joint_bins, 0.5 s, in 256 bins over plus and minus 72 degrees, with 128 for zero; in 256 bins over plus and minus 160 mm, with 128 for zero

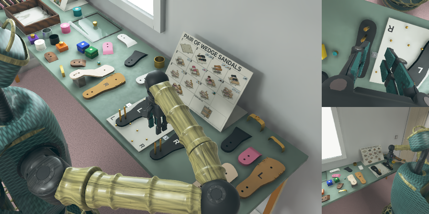R joints 109 57 88 132 -74 -94 77, 528 -189 129, 1 0 -100, 3 100 0, 35. Torso joints 474. Base. Camera -60 -898 1138, 46 54 -70, 76 -65 0

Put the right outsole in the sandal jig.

128 137 127 135 127 127 128 77 128 128 128 128
